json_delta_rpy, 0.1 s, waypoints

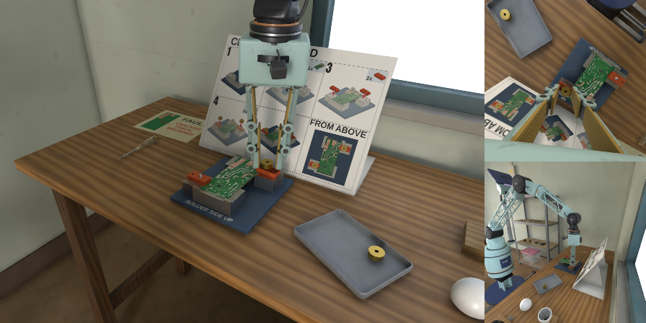R 943 64 84, 0 0 -100, -43 90 0, 34. Camera 388 -219 440, 73 45 -51, 54 -84 1

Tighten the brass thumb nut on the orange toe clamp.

{"arm": {"position": {"x": -0.5, "y": 0.7, "z": -0.8}, "rotation": {"roll": 0.0, "pitch": 0.0, "yaw": -8.3}, "grip": 0.20}}
